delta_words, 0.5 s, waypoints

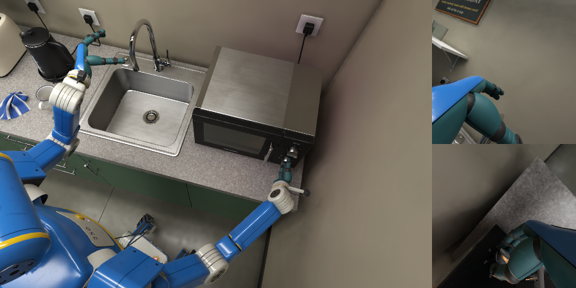R 320 1071 421, 25 0 97, 5 100 -1, 30, tips 17 26 124, 21 69 125, 4 72 125. L -316 683 658, 76 22 62, 58 21 -79, 96, tips 15 12 123, 21 -106 124, 4 -106 125. Base. Camera 1170, 2 90 43, 100 -2 0

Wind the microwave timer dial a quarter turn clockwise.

R left 3 up 1 near 5 tipaway 0 open 3t500498500i500503500m500502500 L left 1 tipaway 0 B500500500
